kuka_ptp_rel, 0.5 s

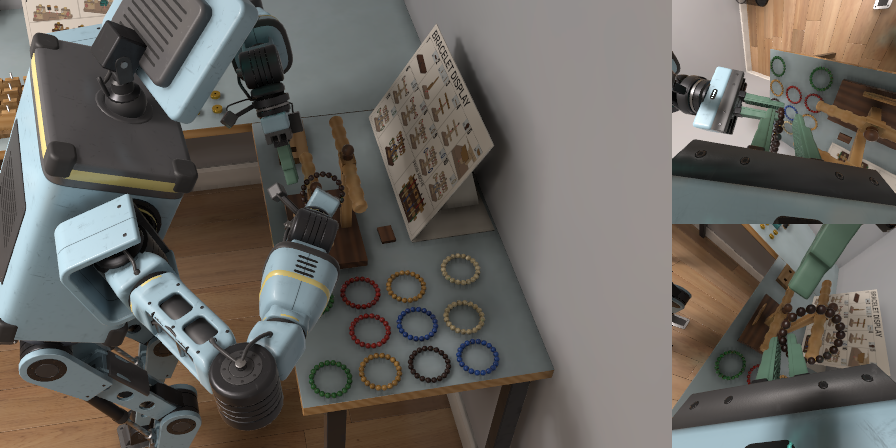R joints 133 72 -104 135 -68 36 -80, 402 -141 255, 23 78 -59, 63 35 70, 11. L joints 116 18 -70 118 -92 72 -91, 376 -87 302, 9 -61 -79, 23 78 -58, 26. Torso joints 418. Base. Camera 92 -1253 1481, 21 64 -74, 96 -29 1

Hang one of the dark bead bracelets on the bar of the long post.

R: PTP_REL {A1 -0.21, A2 -0.03, A3 0.34, A4 0.02, A5 0.21, A6 -0.52, A7 -0.27}
R: GRIP(6.8)
L: PTP_REL {A1 -0.21, A2 -0.39, A3 -0.27, A4 -0.68, A5 -0.32, A6 -0.16, A7 -0.39}
